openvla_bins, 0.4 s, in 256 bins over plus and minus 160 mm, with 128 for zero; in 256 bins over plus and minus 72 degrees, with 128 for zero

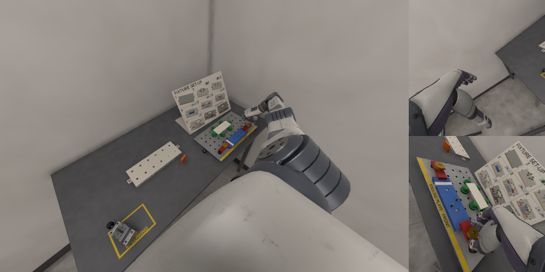R 290 -82 924, 0 64 77, -98 -15 12, 25, tips 15 22 124, 24 63 126, 7 60 126, -10 40 66, -21 39 60. L -561 335 29, 0 64 77, 71 54 -46, 96, tips 15 12 123, 21 -106 124, 4 -106 125, -13 -107 122, -28 -104 102. Base. Head -45 50. Camera 721, 0 -64 -77

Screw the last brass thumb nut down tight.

128 128 129 128 127 127 12 131 155 118 126 116 122 127 117 122 128 128 126 129 129 125 128 128 128 128 128 128 255 128 128 128 128 128 128 128 128 128 128 128 128 128 128 128 128 128 128 128 128
